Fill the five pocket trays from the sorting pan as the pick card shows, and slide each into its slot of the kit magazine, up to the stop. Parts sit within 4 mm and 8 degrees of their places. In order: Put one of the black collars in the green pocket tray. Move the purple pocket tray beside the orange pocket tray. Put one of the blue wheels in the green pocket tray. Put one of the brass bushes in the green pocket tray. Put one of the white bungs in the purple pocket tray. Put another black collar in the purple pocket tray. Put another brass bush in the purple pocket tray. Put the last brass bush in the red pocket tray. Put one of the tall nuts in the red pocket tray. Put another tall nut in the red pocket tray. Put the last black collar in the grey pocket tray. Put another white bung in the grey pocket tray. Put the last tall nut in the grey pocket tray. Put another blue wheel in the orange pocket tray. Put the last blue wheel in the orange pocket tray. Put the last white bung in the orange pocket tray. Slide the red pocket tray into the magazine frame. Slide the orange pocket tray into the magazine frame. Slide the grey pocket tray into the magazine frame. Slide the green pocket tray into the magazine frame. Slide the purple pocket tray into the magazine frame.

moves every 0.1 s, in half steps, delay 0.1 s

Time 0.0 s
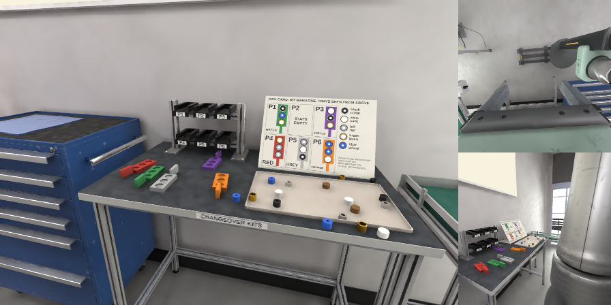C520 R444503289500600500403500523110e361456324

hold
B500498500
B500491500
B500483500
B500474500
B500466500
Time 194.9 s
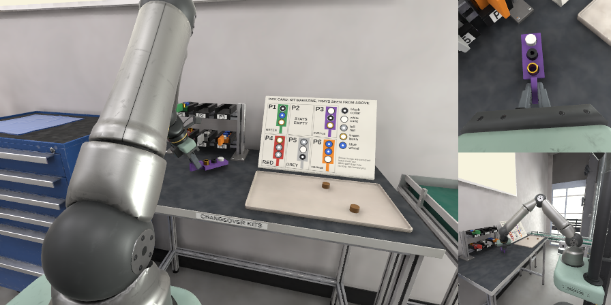C520 R474588452538588530561500421011e475479368

R527464500500488500500
R518480501
hold
hold
hold
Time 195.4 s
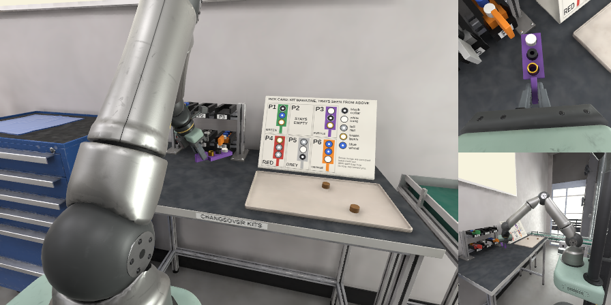C520 R479580452536588532567500425011e478475363

R500482500501498499500
R501462499
R503448497500492500500
R506442497500486500500
R508438494500480500500
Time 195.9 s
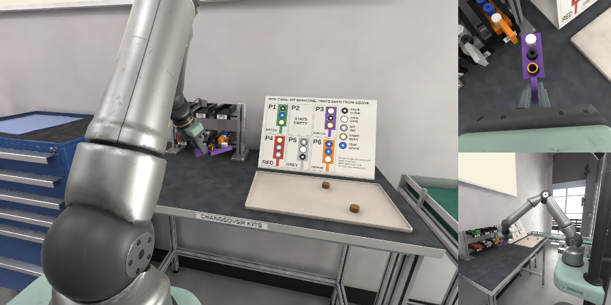C520 R479573452535587534569500428011e479472359

R508438491500476500500
R511438491501476499500
R512438492501474499500
R511442491500470500500
R511446491500468500500
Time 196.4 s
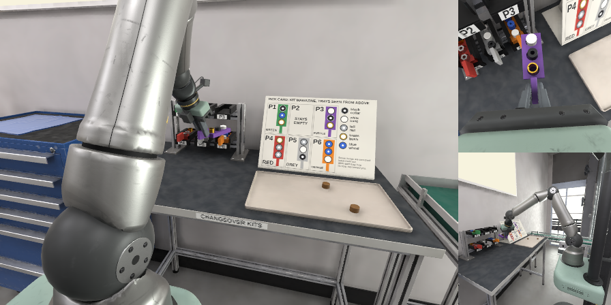C520 R482556450527587541583500445011e481465346

R512456492501470499500
R513466495501474499500
R513472501500476500500
R515472511500478500500
R513482521500484500500
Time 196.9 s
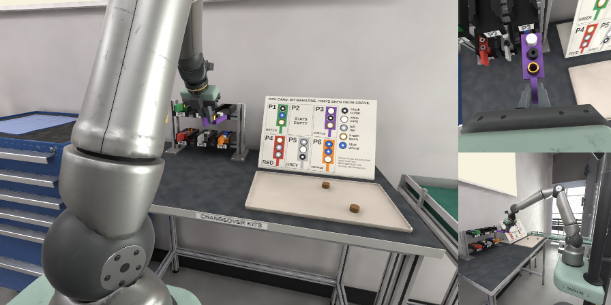C520 R485545448515587547595500469011e485462337

R509492525500492500500
R505498518
R502498507
hold
hold
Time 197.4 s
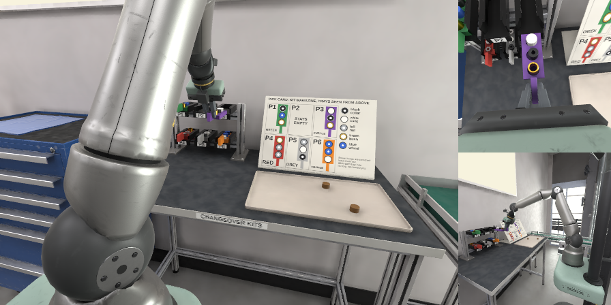C520 R487542453512587547597500477011e489464339

hold
R503500511
R507500525
R508502535
R508504538
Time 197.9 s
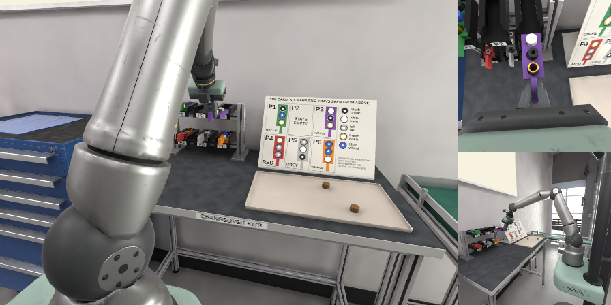C520 R488542457511587547597500477011e490465341

R512504546
R513502553
R515500563
R518500569
R517500570
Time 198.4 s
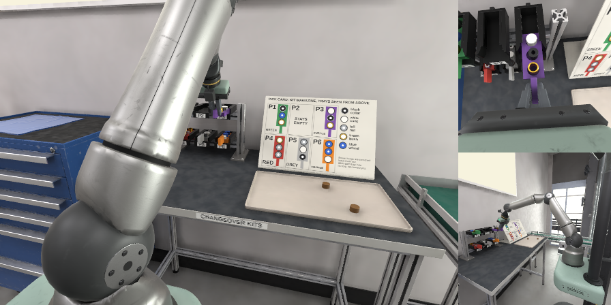C520 R491543471512587547597500477011e494473354

R513500562
R512500549
R510500534
R505500521
R500500511
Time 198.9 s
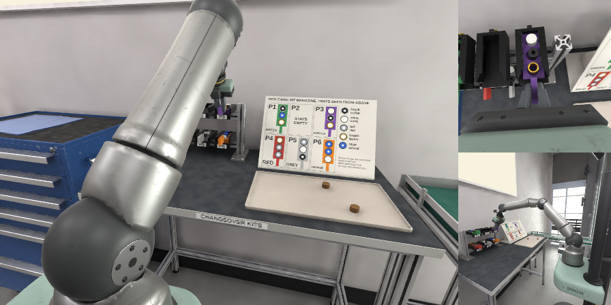C520 R495543485511587547597500477011e496483367

hold
hold
R502502507501498501517
hold
hold
hold
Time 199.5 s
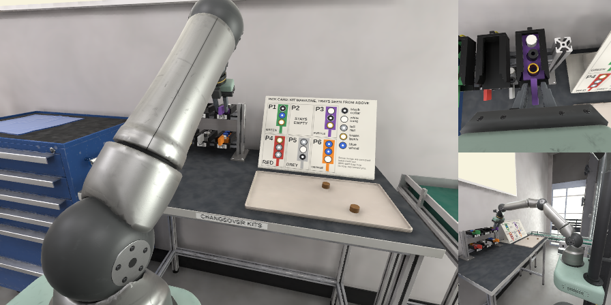C520 R495543486511587547597500477028e496485368

R498496496
R495488482
R490476464
R487464441
R485460426
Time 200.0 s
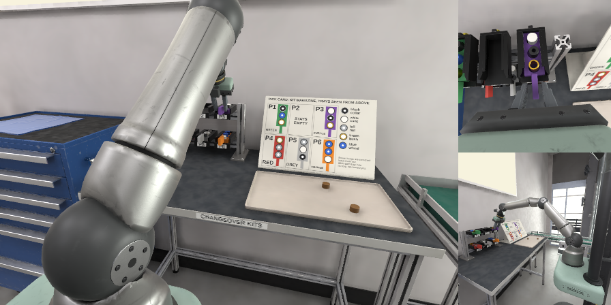C520 R494540482511587548597500477028e496481364

R480462416
R479470417499500499540
R483478430499500499540
R488484448499500501531
R495494473
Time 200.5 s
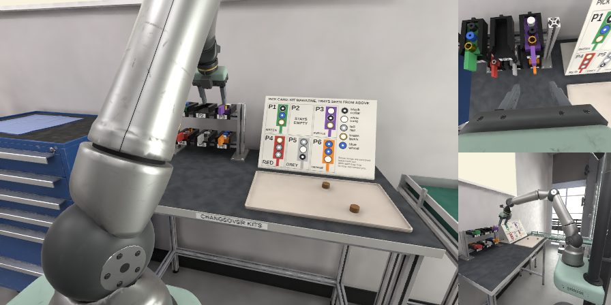C520 R489531461512587548597499477068e491466344

R498498493
hold
hold
hold
hold
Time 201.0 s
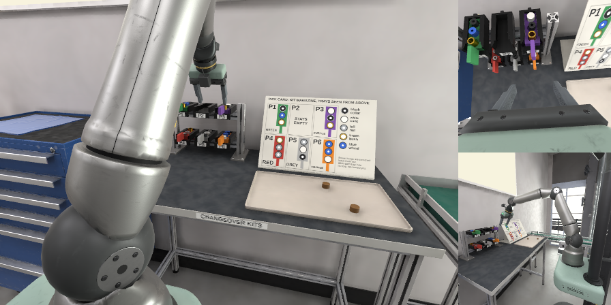C520 R488530457511587548597500477077e490465341

hold
hold
hold
hold
hold
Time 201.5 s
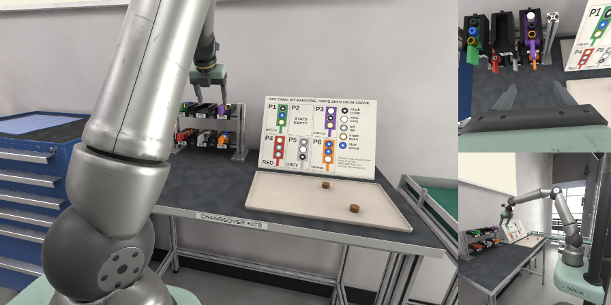C520 R488530458511587547597500477077e490465341

done
